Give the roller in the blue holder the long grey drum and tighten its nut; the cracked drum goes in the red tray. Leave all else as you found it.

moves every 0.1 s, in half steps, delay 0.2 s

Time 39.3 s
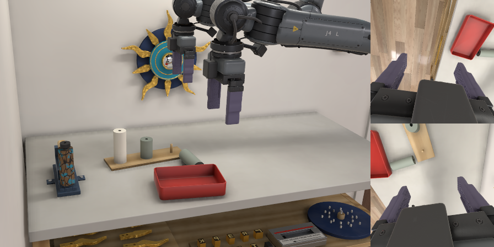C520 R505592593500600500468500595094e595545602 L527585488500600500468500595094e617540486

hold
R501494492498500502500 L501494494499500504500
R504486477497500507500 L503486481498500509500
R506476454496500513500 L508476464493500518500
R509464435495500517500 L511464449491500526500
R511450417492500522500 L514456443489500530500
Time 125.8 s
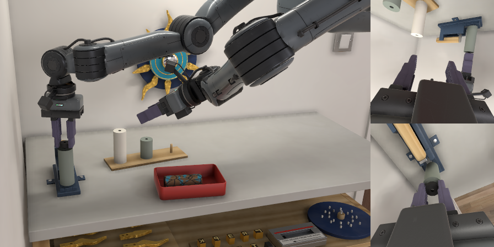C520 R431620520499600500600501494024e510552553 L481605542421553531463499407058e537540444

hold
hold
R500498498500492500500
R500498500500458500500
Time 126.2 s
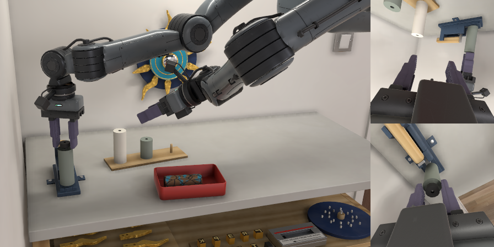C520 R431621521500600500600500490035e509550552 L481605542421553531463499407058e537540444

R500500500500418500500
R500500500500396500500
R500500500500388500500
R500500500498384500500
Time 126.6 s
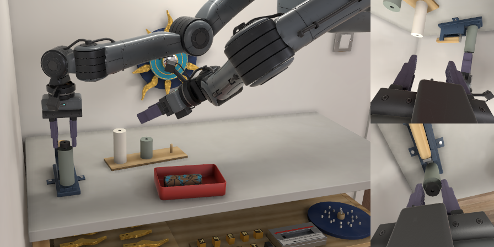C520 R431620521500600500591500542035e510554555 L481605542421553531463499407058e537540444

R500502500498384500500
R500500502500386500500
R500500500500386500500
R500500498500384500500
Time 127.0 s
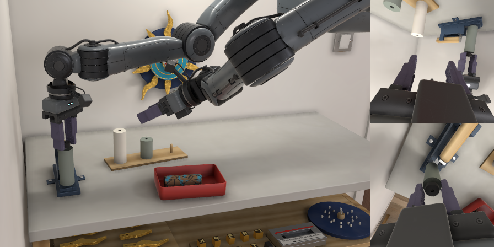C520 R431620521500600500526500597035e511558560 L481605542421553531463499407058e537540444

R500500500500384500500
R500500500500386498500
R500500500500386498500
R500500500498384500500
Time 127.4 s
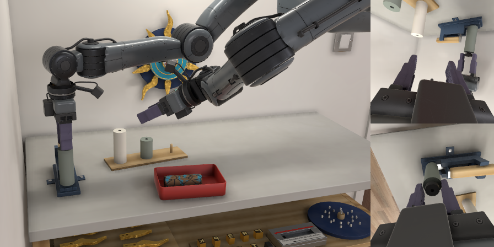C520 R431620521500600501442500581035e510558563 L481605542421553531463499407058e537540444

R500500500498384500500
R500500500500386498500
R500498498500386500500
R498498500500384500500
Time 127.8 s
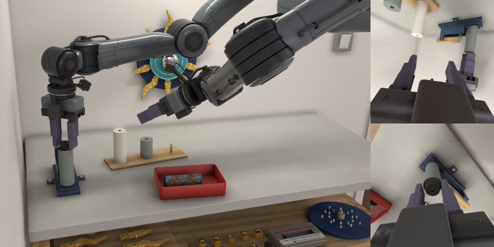C520 R431621521500600500402500518035e507556565 L481605542421553531463499407058e537540444

R500500502500386500500
R500500500500392500500
R500500500500404498475
R500500500500442498500
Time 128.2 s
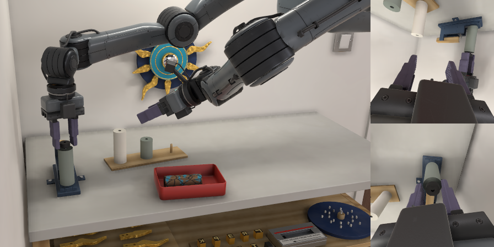C520 R431620521499600500423500436035e501549566 L481605542421553531463499407058e537540444

hold
R502502500500498500500
R500500500
hold
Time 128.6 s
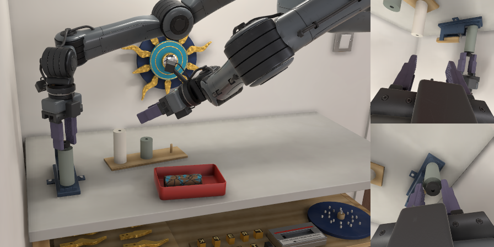C520 R431620521500600500450500413026e497544566 L481605542421553531463499407058e537540444

R500500500500508500500
R500500500500544500500
R500500500500582500500
R500500500500604500500
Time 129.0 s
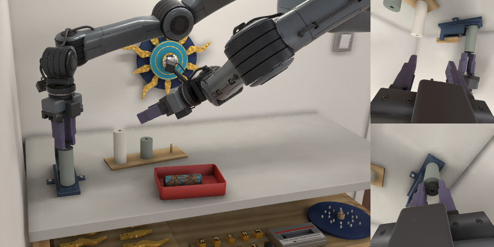C520 R431620521500600500439500421026e498545566 L481605542421553531463499407058e537540444

R500500500500612500500
R500500500502614500500
R500500500502616500500
R500500500502616502500
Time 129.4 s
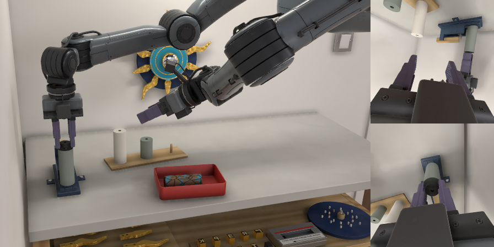C520 R431620521501600500400501491026e503552566 L481605542421553531463499407058e537540444

R500500500502614502500
R500500500500614500500
R500500500500616500500
R500500500500616500500
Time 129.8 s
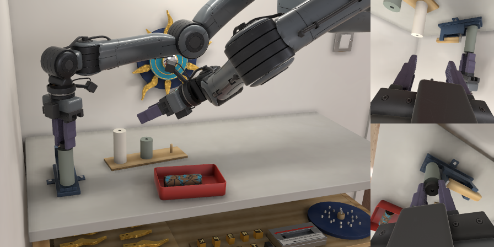C520 R431620521500600500430501571026e509558564 L481605542421553531463499407058e537540444

R500500500500616500500
R498500500502614500500
R498500500500614500500
R500500502500616500500
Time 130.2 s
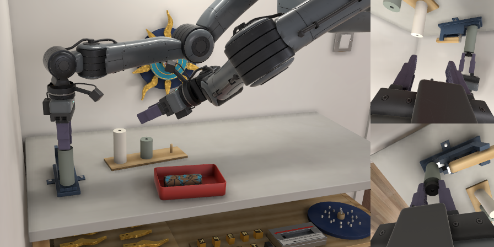C520 R431621520500600500500500600026e511559562 L481605542421553531463499407058e537540444

R500500502500616500500
R500500502500614500500
R498500502500614500500
R498500502500610500500
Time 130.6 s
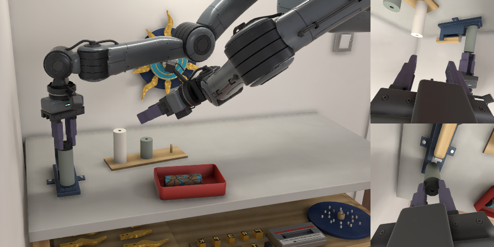C520 R431621520500600500577501564026e512557558 L481605542421553531463499407058e537540444

R500500502500596498500
R500500502500558498500
R500500502500520500500
hold
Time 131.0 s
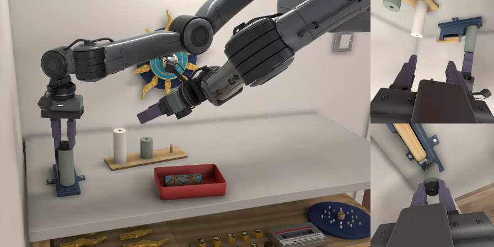C520 R431621520500600500600500494026e510552553 L481605542421553531463499407058e537540444

hold
R500500502500498500510
hold
hold
hold
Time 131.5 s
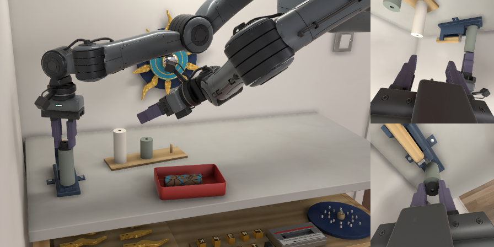C520 R431621520499600500599501490026e509551552 L481605542421553531463499407058e537540444

hold
hold
R500500498500492498500
R500500498500458500500
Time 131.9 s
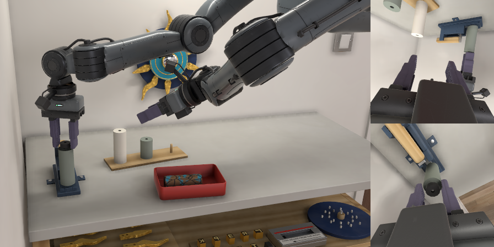C520 R431621521499600500600501490036e510551552 L481605542421553531463499407058e537540444

R498500500500418500500
R500502502500396500500
R500500500500388500500
R500500500500386500500
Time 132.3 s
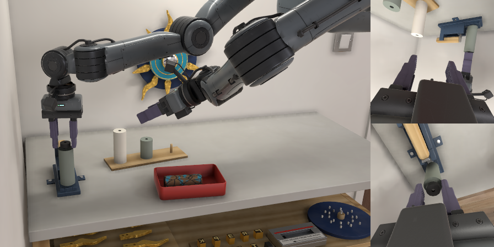C520 R431621521500600500595500532036e510555556 L481605542421553531463499407058e537540444

R500500500500384500500
R500500500500384500500
R500500500498386500500
R500500500498386498500
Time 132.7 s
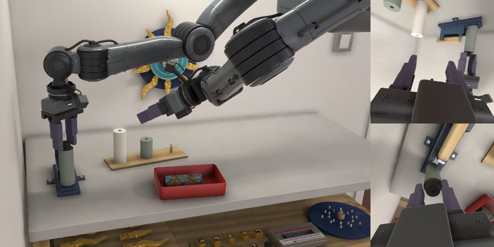C520 R431621521500600501546500589036e511558559 L481605542421553531463499407058e537540444

R500500500500386498500
R500498498500384500500
R500500498500384500500
R500500500500386500500
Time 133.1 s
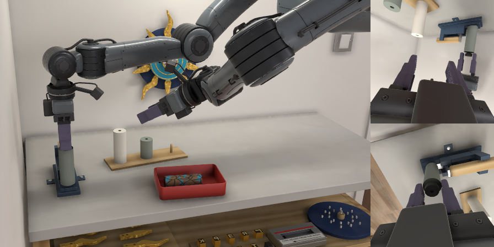C520 R431621521500600500461500592036e510559563 L481605542421553531463499407058e537540444

R498498500498386500500
R500500500500384498500
R500500500500384500500
R500500500500386500500
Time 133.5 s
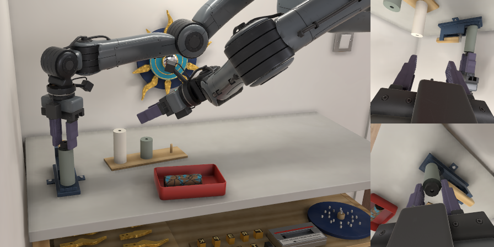C520 R431621521500600500402500518036e505554565 L481605542421553531463499407058e537540444

R502500502500386500500
R500498500500392498500
R500500500500404498474
R500500500500442500500
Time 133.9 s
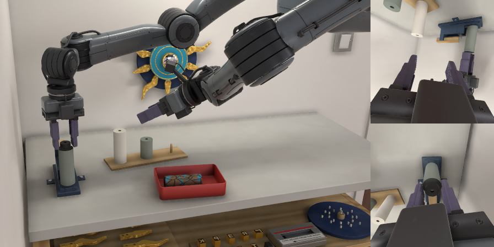C520 R431621521499600500417500444036e500549566 L481605542421553531463499407058e537540444

R500500500500480500500
R500500500
hold
hold
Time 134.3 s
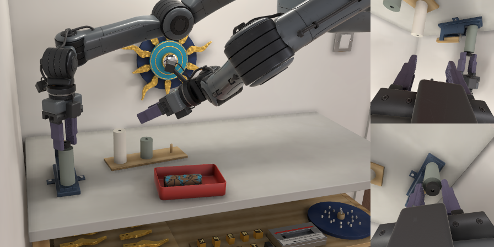C520 R431621521500600500451500413027e497543566 L481605542421553531463499407058e537540444

R500500500500506500500
R500500500500536500500
R500500500500570500500
R500500500500594500500
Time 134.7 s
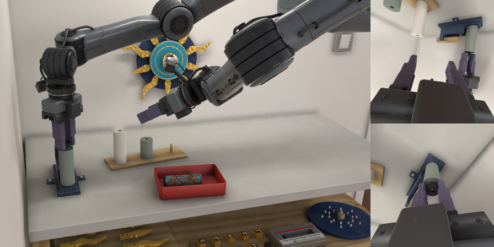C520 R431621521500600500446500416024e498544566 L481605542421553531463499407058e537540444

R500500500500608500500
R500500500500614500500
R500500500500616500500
R500500500500616500500
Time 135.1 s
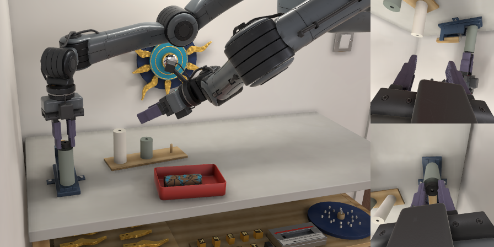C520 R431621521500600500403500474024e503551566 L481605542421553531463499407058e537540444

R500500500500616502500
R500500500500616500500
R500500500500614500500
R500500500502614500500
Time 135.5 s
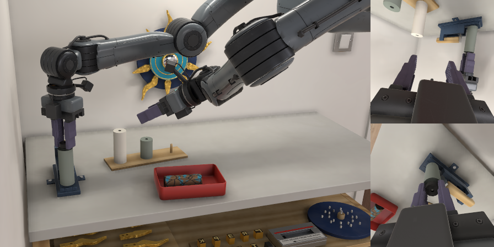C520 R431621521500600500419500558024e508557564 L481605542421553531463499407058e537540444

R500500500500614500500
R500500500500616500500
R500500500500616500500
R498500500500614500500
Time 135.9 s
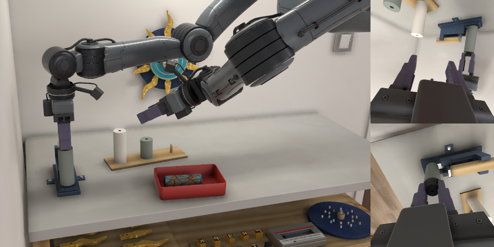C520 R431621520500600500493500600024e511559562 L481605542421553531463499407058e537540444

R498500502500612500500
R500500502500602500500
R500500502500584500500
R500500502500550500500
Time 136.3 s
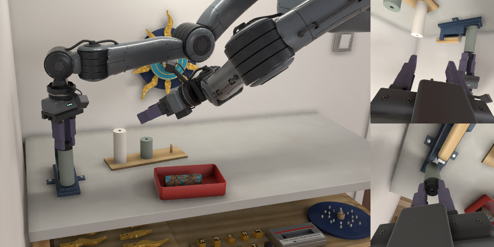C520 R431621520500600500571501571024e511557558 L481605542421553531463499407058e537540444

hold
hold
R500500502500510498500
R500500502500522498500
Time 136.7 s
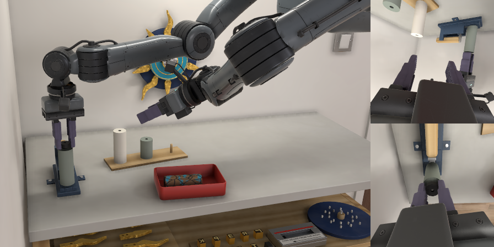C520 R431621520499600500589501546024e511556556 L481605542421553531463499407058e537540444

R500500502502532500500
R500500502500536500500
R500500502500536500500
R500500502500530500500
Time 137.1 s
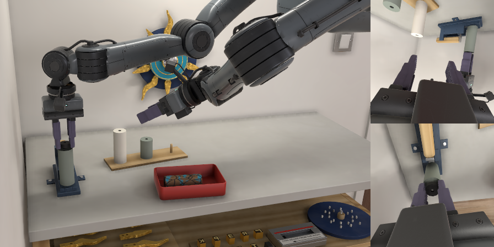C520 R431621520500600500595500532025e510554555 L481605542421553531463499407058e537540444

R502500500500518500500
hold
hold
R502500500500504500525
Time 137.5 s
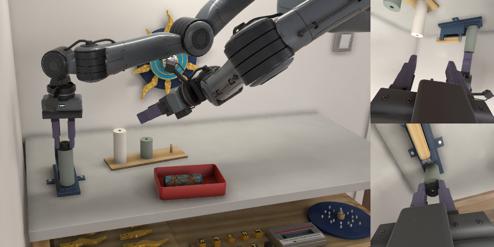C520 R431621521499600500599501517025e510553554 L480605542421553531463499407058e537540444

hold
hold
hold
hold
hold
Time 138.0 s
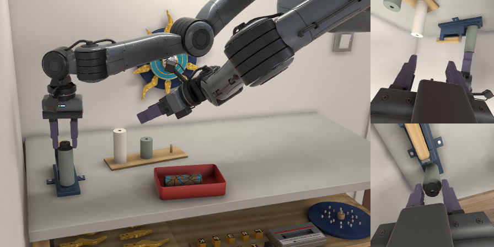C520 R431621521500600500599500515050e510553554 L481605542421553531463499407058e537540444

R498492500500500500510
R500480500
R497466505500500500510
R494456511
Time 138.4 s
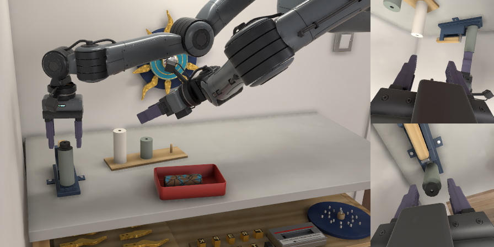C520 R431620521500600500599500515060e510553554 L481605542421553531463499407058e537540444

R487458529
R478470549
R475480564
R473482566
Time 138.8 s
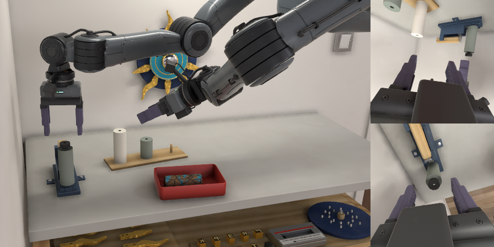C520 R429611525499600500599501515070e508554559 L481605542421553531463499407058e537540444

R476486557
R481490542
R490494524
R496498509
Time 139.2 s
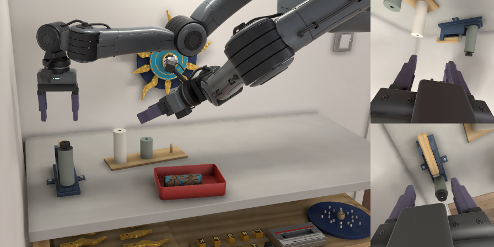C520 R424608537500600500599500515070e506555564 L481605542421553531463499407058e537540444

hold
hold
hold
hold
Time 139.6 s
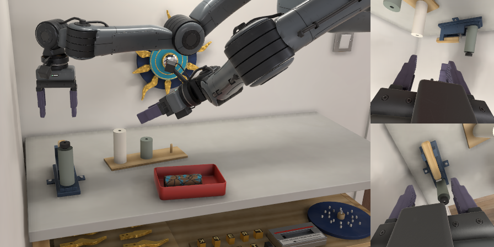C520 R422607540500600500599500515070e505554566 L481605542421553531463499407058e537540444

hold
hold
hold
hold
